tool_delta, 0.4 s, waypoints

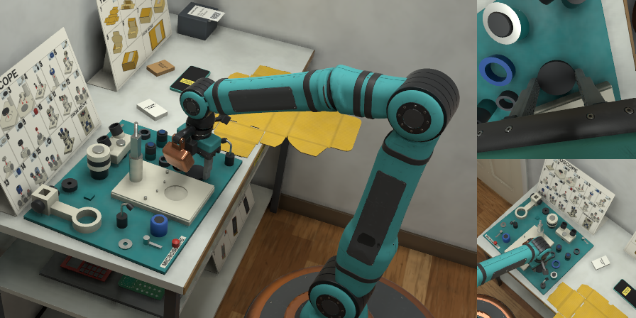R 0 1131 1365, 1 100 0, 82 0 -57, 56. Camera 1158, 6 62 78, 100 -10 0

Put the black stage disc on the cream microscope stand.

R500500491500500500490
